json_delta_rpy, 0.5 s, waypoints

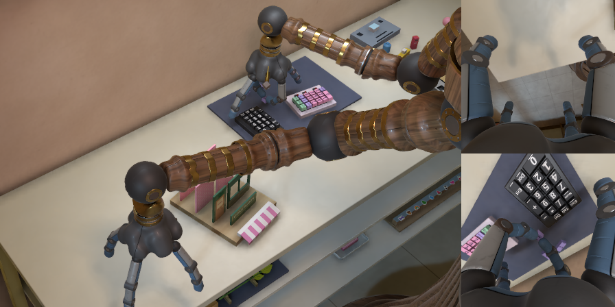R 642 -392 51, 0 0 -100, 88 -47 0, 9, tips 0 -14 164, 130 0 169, 0 15 164, -132 0 168. L 630 358 157, 0 0 -100, 0 -100 0, 195, tips 0 110 179, 110 0 179, 0 -110 179, -110 0 179. Base. Camera 151 1156 1469, 25 -65 -72, -92 -39 3

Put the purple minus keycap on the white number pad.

{"right": {"position": {"x": -58.9, "y": -60.6, "z": 8.2}, "rotation": {"roll": 2.5, "pitch": -1.0, "yaw": -7.2}, "grip": 0.00, "thumb": {"thumb_x": 0.0, "thumb_y": 4.7, "thumb_z": -3.3}, "index": {"index_x": -7.8, "index_y": 0.0, "index_z": 5.0}, "middle": {"middle_x": 0.0, "middle_y": -7.0, "middle_z": -4.3}, "ring": {"ring_x": 10.5, "ring_y": 0.0, "ring_z": 5.5}}, "left": {"position": {"x": -0.2, "y": -0.1, "z": 0.1}, "rotation": {"roll": -0.1, "pitch": -0.1, "yaw": 0.0}}, "base": {"forward": -0.1, "left": 0.0, "turn_left": 0.0}}
